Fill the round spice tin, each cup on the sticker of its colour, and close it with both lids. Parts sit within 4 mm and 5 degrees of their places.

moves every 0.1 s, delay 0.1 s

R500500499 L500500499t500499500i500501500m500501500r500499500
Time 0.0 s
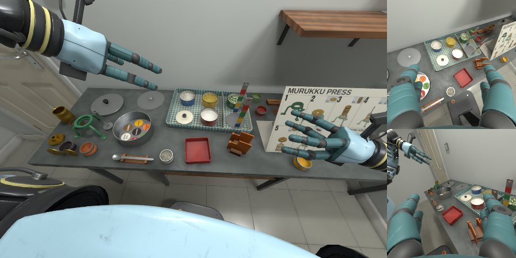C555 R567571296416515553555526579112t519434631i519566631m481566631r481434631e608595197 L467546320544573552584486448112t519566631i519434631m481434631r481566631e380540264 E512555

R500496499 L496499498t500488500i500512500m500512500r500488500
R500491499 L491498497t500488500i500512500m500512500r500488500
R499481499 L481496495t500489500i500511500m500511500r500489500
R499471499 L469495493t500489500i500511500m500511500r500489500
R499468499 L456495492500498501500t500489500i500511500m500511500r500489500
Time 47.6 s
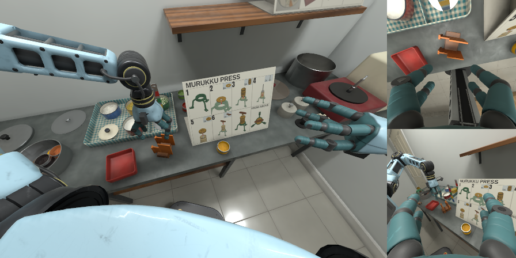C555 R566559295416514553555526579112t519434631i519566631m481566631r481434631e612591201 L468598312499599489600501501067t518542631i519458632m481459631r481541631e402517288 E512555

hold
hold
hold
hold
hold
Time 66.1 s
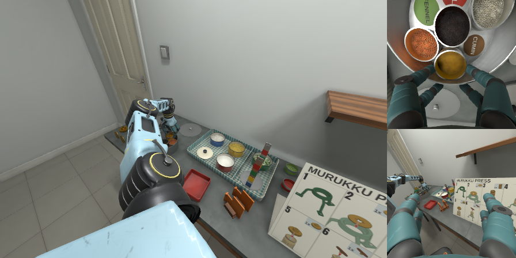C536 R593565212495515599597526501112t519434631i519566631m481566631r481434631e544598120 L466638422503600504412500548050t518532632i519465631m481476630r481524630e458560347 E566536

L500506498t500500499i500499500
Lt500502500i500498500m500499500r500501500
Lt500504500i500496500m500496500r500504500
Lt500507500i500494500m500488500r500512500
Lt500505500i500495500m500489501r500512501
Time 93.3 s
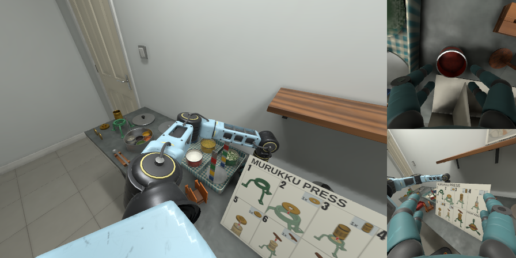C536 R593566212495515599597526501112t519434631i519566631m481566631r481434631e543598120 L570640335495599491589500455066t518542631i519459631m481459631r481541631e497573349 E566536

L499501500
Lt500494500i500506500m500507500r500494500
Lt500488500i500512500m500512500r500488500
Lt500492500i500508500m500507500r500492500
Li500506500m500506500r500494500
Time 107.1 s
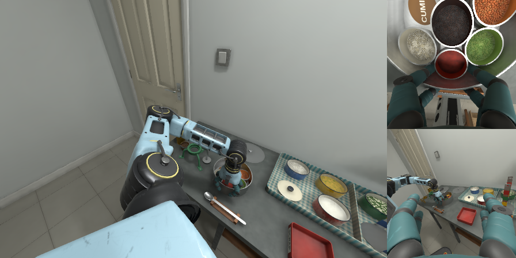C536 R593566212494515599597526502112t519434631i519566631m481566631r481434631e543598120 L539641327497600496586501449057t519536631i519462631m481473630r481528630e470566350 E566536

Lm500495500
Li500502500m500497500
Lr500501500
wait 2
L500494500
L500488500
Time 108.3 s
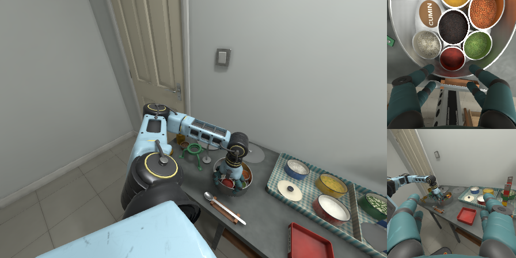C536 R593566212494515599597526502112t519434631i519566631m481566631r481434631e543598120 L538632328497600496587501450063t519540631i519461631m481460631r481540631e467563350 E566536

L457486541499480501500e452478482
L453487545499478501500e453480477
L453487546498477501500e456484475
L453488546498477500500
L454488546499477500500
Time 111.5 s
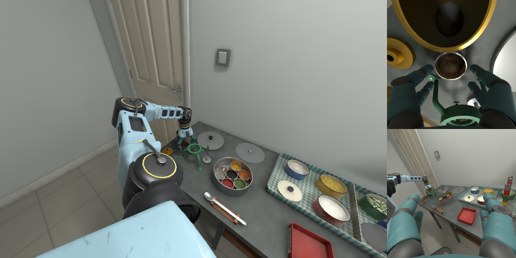C536 R593566212495515599597526501112t519434631i519566631m481566631r481434631e543598120 L492642395504599490592500540066t519541631i519459631m481458631r481541631e449556343 E566536

Lt500494500i500506500m500506500r500494500
Lt500488500i500512500m500512500r500488500
Lm500512500
Lt500498500i500504500m500505500r500496500
Lt500496499i500509498m500507499r500493498
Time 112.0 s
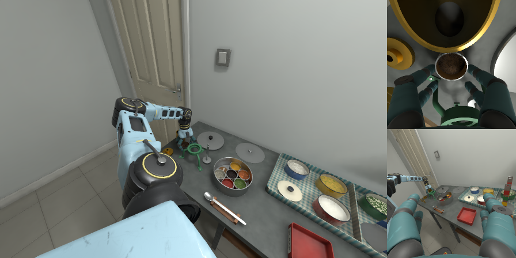C536 R593566212494515599597526502112t519434631i519566631m481566631r481434631e543598120 L492642394504599490592500540052t519533631i519465632m481467631r481533631e449556343 E566536

Lt500491498i500516497m500512498r500488497
Li500516497m500512497
Lt500486497i500520496m500513497r500487497
Lt500486498i500521496
hold
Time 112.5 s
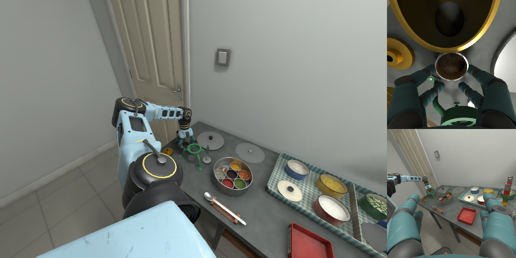C536 R593566212495515599597526501112t519434631i519566631m481566631r481434631e543598120 L492642394504599490592500540050t519533631i519466631m481481628r481520629e449556343 E566536

Lt500487498i500520496m500501500r500499500
Lt500490498i500516497m500497501r500504501
Lt500492499i500513498m500493502r500507502
L500496499t500494500i500510499m500491503r500510503
L500490499
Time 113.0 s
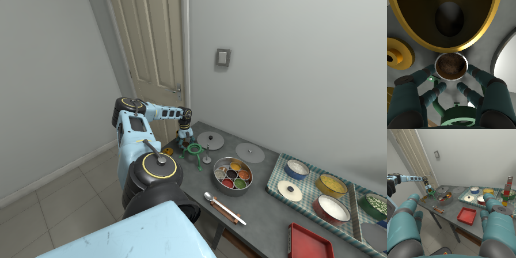C536 R593566212495515599597526501112t519434631i519566631m481566631r481434631e543598120 L492642394504599490592500540050t519532631i519466631m481481629r481519629e449556343 E566536

L500480499t500491499i500514498m500499500r500501500
L499469499t500488497i500519496m500506498r500493498
L500460499501501500500t500487497i500521495m500508497r500491497
L501455498500503500500i500520496m500506498r500494498e490497493
L505455496500508500500t500490498i500518497m500501500r500499500
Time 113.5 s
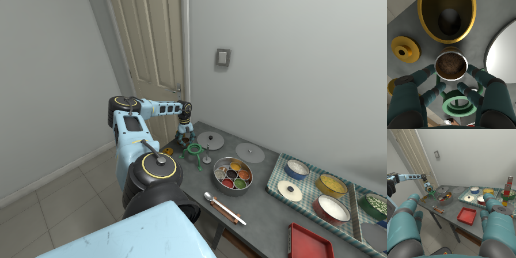C536 R593566212494515599597526502112t519434631i519566631m481566631r481434631e544598120 L492631394504600491592500539050t519532631i519466631m481483628r481518628e447554341 E566536

L511457493500514500500t500492498i500515497m500497501r500504501
L515461491500520500500t500493499i500513498m500494502r500506502
L519466490500523500500t500494500i500511499m500494502r500506502
L520471489500524500500t500493499i500513498m500497501r500503501
L520474488499524500500t500490498i500516497m500502499r500498499
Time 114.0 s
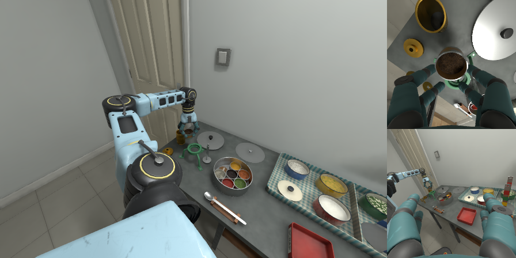C536 R593565213495515599597526501112t519434631i519566631m481566631r481434631e544598120 L498614392502600490599500516051t519533631i519466631m481479630r481522630e445553340 E566536

L520476488499524500500t500488498i500518496m500505498r500495498
L520478488500524500500
L520480488500524500500t500489498
L520481488500524500500t500490498i500516497m500500501r500500501
L520482488500524500500t500491499i500515498m500498501r500502501
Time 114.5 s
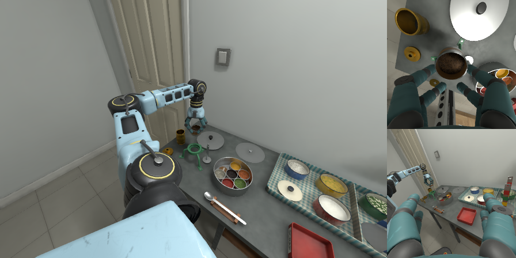C536 R593565212495515599597526501112t519434631i519566631m481566631r481434631e544598120 L506604387498600490598500480050t519532631i519466631m481483628r481518628e449554342 E566536

L520483487500524500500t500492499i500514498m500497501r500503501
L520484487500524500500i500513498m500497501r500503501
L520485487500524500500t500493499i500512498m500497501r500503501
L520486487500524500500t500492499i500513498m500498500
L519488487500524500500i500514498r500501500
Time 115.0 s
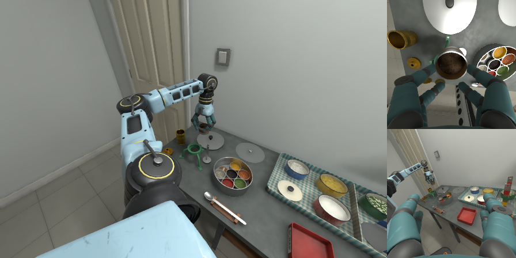C536 R593565212495515599597526501112t519434631i519566631m481566631r481434631e544598120 L515598382494600492585500447050t519532631i519466631m481479630r481521630e454555345 E566536

L518490487500524500500t500491498i500515497m500501499r500499499
L517493488500524500500t500490498i500516497m500503499r500497499
L517496488500524500500t500489498i500518496m500504499r500496499
L516500487500524500500i500519496
L515504487500524500500i500517497
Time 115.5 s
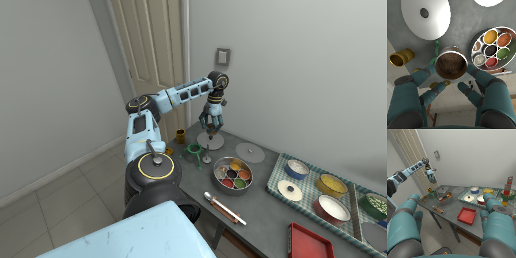C536 R593565212495515599597526501112t519434631i519566631m481566631r481434631e544598120 L523594377492599494561501420050t519532631i519466631m481481629r481519629e460557348 E566536

L515507487500524500500t500490499i500516497m500499500r500501500
L514511488500524500500t500491499i500515498m500498501r500502501
L513514488499524500500t500492499i500513498m500496501r500504501
L511517489499524500500
L509517489500524500500
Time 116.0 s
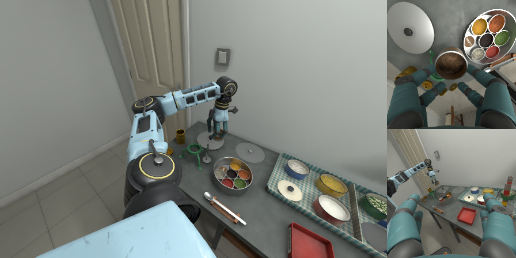C536 R593565212495515599597526501112t519434631i519566631m481566631r481434631e543598120 L529599372490599497529500404050t519532631i519466631m481480629r481521629e463558349 E566536

L508516490500524499500i500514498m500500501r500500499
L508515491500524499500t500490498i500517497m500503499r500497499
L507515491500524499500t500489498i500518496m500504499r500496499
L507514492500524500500
L506513492500524500500t500490499i500517497r500499500
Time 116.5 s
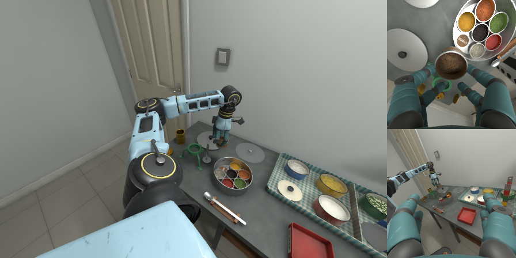C536 R593565212494515599597526502112t519434631i519566631m481566631r481434631e543598120 L533606368490599501493500400050t519532631i519466631m481481629r481519629e465559349 E566536

L506513492500524500500t500491498i500515497m500499500r500501500
L506513493500524500500t500492499i500514498m500497501r500503501
L506513493500524500500i500513498m500496501r500504501
L506513493500524500500
L506512493500524499500i500514498m500499500r500501500
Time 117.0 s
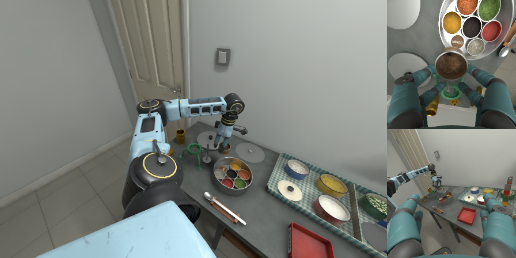C536 R593565212494515599597526502112t519434631i519566631m481566631r481434631e543598120 L536612366490599505458500409050t519532631i519466631m481480629r481521629e466561350 E566536

L506512493500524499500t500490498i500516497m500502499r500498499
L505512493500524500500t500489498i500518497m500504499r500496499
L505512493500524500500i500519496m500505499r500495499
L505512494500524500500i500518496m500503499r500497499
L505511494500523500500i500517497m500501500r500499500
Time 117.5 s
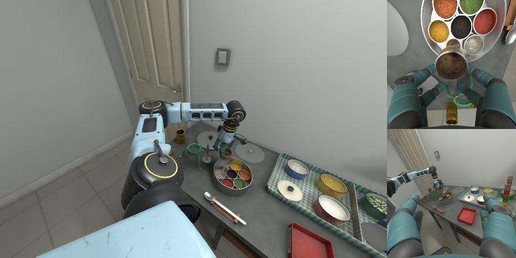C536 R593565212494515599597526502112t519434631i519566631m481566631r481434631e543598120 L539618363493599508429500430050t519532631i519466631m481483629r481518629e467562350 E566536

L504510494500521500500t500491499i500515498m500497501r500503501
L503508495500517500500t500492499i500513498m500495501r500505501
L502505497500512499500t500493499i500512498m500495501r500505501
L501503498500507499500
Lt500491499i500515497m500501500r500499500
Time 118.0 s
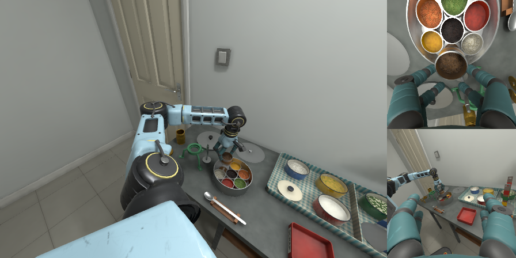C536 R593565212494515599597526502112t519434631i519566631m481566631r481434631e543598120 L541622361495599510413500451050t519532631i519466631m481479629r481522629e467563350 E566536

L499500499500501500500t500488498i500519496m500506499r500494499
L499499499t500487498i500521496m500508498r500492498
Li500520496m500505499r500495499
Lt500490498i500517497m500499500r500501500
L499500499t500493499i500512498m500493502r500507502
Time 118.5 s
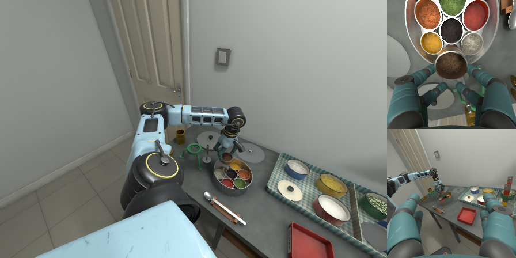C536 R593565212494515599597526502112t519434631i519566631m481566631r481434631e543598120 L541622361495599510412500452049t519532631i519466631m481485628r481516628e467562350 E566536

L498504500499500500500t500495500i500510499m500491502r500509502
L498509501498499499500i500509499m500492502r500508502
L497513502t500493499i500511498m500497500r500503500
L497516503498499499500t500490498i500516497m500504499r500496499
L498516502t500487497i500521495m500510497r500490497
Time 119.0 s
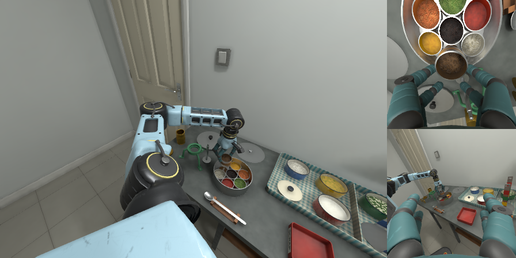C536 R593565212494515599597526502112t519434631i519566631m481566631r481434631e543598120 L540625362496600508412500452050t519533631i519466631m481476630r481524630e467563350 E566536

L498516502t500487497
L499516500i500520496
L499517500t500490499i500517497m500499501r500501501
L499519499t500493499i500514498m500494502r500506502
L499521499t500494499i500511498m500492502r500508502
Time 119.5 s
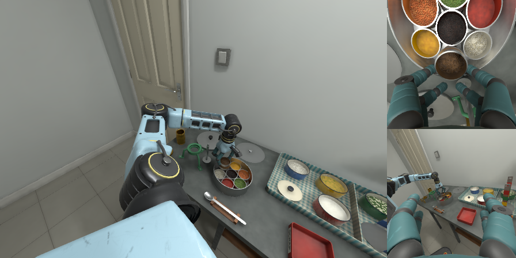C536 R593565212495515599597526502112t519434631i519566631m481566631r481434631e543598120 L540633363496600507413500451050t519532631i519466631m481484628r481517628e467564350 E566536

L499520499t500495500i500509499m500492502r500508502
L499517499t500496500i500506499m500496501r500504501
L499511499t500498500i500502500m500502500r500498500
Lt500501500i500499500
Lt500503500i500497500m500501499r500499499
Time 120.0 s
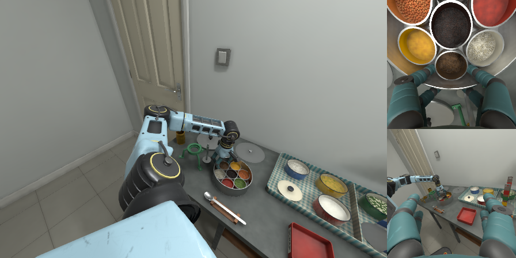C536 R593565212494515599597526502112t519434631i519566631m481566631r481434631e543598120 L540640362496600507413500451052t519533632i519465631m481478630r481523630e468566350 E566536

Lt500505500i500495500m500497500r500503500
Lt500507500i500493500m500486501r500513501
Lt500504500i500497500m500486501r500513501
Li500502500m500488501r500511501
hold
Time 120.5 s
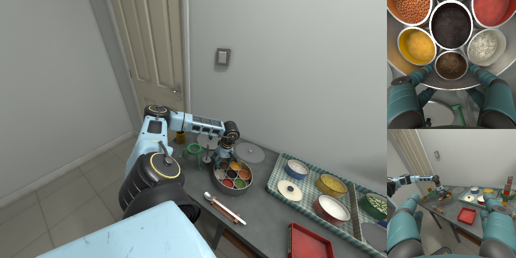C536 R593565212494515599597526502112t519434631i519566631m481566631r481434631e543598120 L540640362496600507413500451064t519540632i519460631m481468631r481532631e468566350 E566536

hold
L499494500r500502500
L499487500
L500475500t500499500
L501467500500498500500t500495500i500506500m500506500r500494500
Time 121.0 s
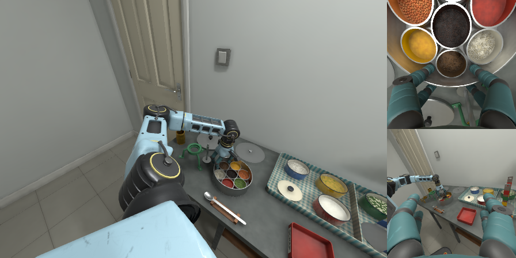C536 R593565212494515599597526502112t519434631i519566631m481566631r481434631e543598120 L540638362496600507413500451061t519540632i519462631m481464631r481537631e468565350 E566536

L505470502498492499500t500489500i500512500m500511500r500489500
L510478506496485497500t500489500
L517487510495480496500t500495500i500505500m500505500r500495500
L521492513495478496500t500498500i500502500
L524495515495477495500t500495499i500507499m500507499r500493499
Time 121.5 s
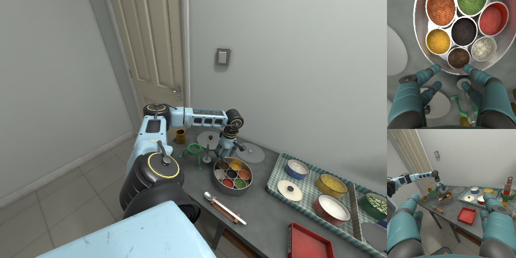C536 R593565212495515599597526501112t519434631i519566631m481566631r481434631e544598120 L544628365499600502422500437040t519529632i519473631m481473631r481527631e469564350 E566536

L526496516495477494500t500498500i500501500m500501500r500499500
L527498516496477494500t500494499i500508499m500507499r500493499
L528499516496477494500t499500500i500499500m500498500r500501500
L528499516497477493500i500498500
L528499516498477493500
